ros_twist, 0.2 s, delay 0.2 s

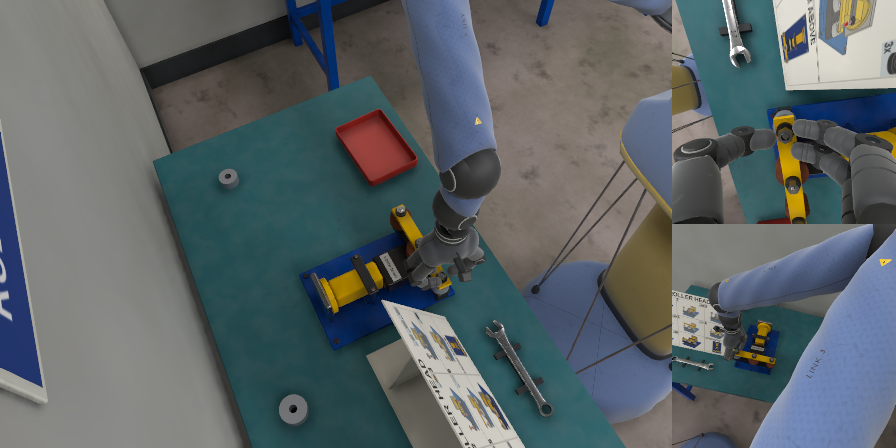R 613 -64 122, 0 0 -100, 99 -13 0, 18, tips 0 -21 158, 15 19 160, -15 19 160. Base. Camera 909 352 1182, -11 -50 -86, -93 35 -8

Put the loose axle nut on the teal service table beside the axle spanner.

twist: {linear: {x: 0.002, y: 0.002, z: -0.002}, angular: {x: 0.00, y: 0.01, z: -1.71}}
gripper: {position: 0.017}
thumb: {thumb_x: 0.000, thumb_y: 0.000, thumb_z: 0.000}
index: {index_x: 0.000, index_y: 0.000, index_z: 0.000}
middle: {middle_x: 0.000, middle_y: 0.000, middle_z: 0.000}
cmd_vel: {linear: {x: 0.000, y: 0.000}, angular: {z: 0.00}}
